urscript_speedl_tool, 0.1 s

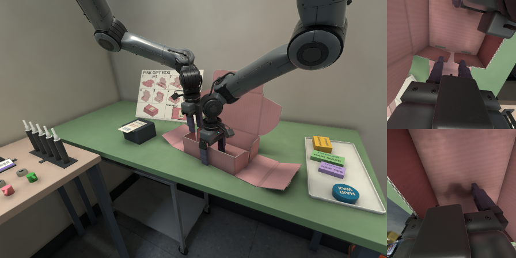R 48 431 634, 2 100 2, 69 -3 73, 94. L -16 358 749, 4 100 4, -69 6 -73, 39. Base. Camera 445, -3 44 90, 100 7 0

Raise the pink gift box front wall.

speedl(in_tool([0.000, 0.000, 0.000, 0.00, 0.00, 0.00]), a=5) # right
rq_move(0) # right
speedl(in_tool([-0.005, 0.011, 0.029, 0.00, 0.00, 0.00]), a=5) # left
rq_move(147) # left
set_base([0.000, 0.000, 0.00])
